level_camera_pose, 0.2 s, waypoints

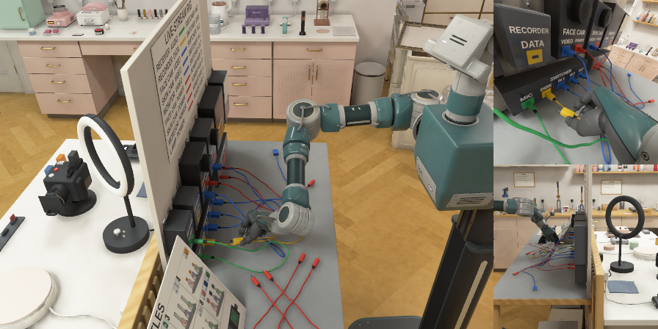R -32 889 874, -45 89 -5, -29 -10 95, 5, tips 24 41 124, 21 67 128, 0 55 124, -9 33 67, -20 34 60. Base. Camera 972, -2 58 81, 100 3 0
R492722469455589495471490595005t500500500i500500500m500500500r500500500l500500500 B500500500

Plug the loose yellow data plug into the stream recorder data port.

R491714469453588508483482597000t500519492i499481495l501500500
